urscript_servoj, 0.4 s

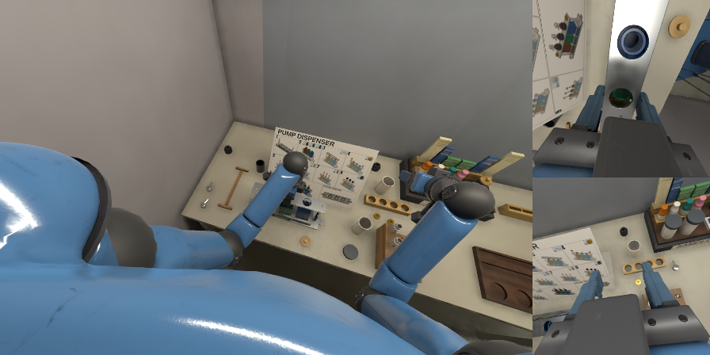R joints 17 9 133 10 -98 -9, 542 -312 1157, 70 -2 -71, -3 -100 0, 61. L joints -23 12 100 0 -112 -67, 467 48 958, 0 0 -100, -100 0 0, 49. Torso joints 777. Base. Head 18 58. Camera 96 21 1688, 50 16 -85, 31 -95 0
servoj([0.2913, 0.1608, 2.3166, 0.1831, -1.7152, -0.1565]) # right
rq_move(89) # right
servoj([-0.4097, 0.2172, 1.7445, 0.0001, -1.9611, -1.1649]) # left
rq_move(121) # left
set_torso([0.777])
set_base([0.000, 0.000, 0.0000])
set_head([0.3115, 1.0181])

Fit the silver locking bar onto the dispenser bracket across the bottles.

servoj([-0.4096, 0.2048, 1.7455, 0.0071, -1.9442, -1.1624]) # left
rq_move(148) # left
